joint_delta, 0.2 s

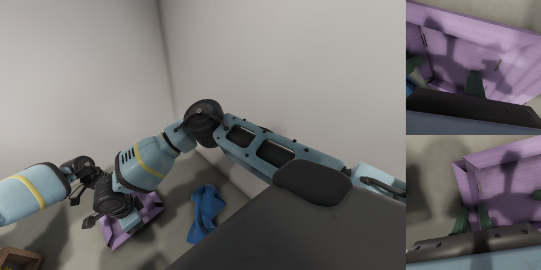R joints 110 -3 -118 84 96 -62 -15, 416 61 32, -3 -1 -100, 98 18 -3, 24. L joints 102 14 -114 54 -55 64 -53, 559 87 16, -21 -32 -92, 96 12 -26, 0. Torso joints 457. Base. Camera 149 -47 583, 64 -41 -65, -55 -84 0

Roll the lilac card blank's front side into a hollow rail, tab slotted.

R492496493485485511500498 L484491499485504506489501 T499 B500500500
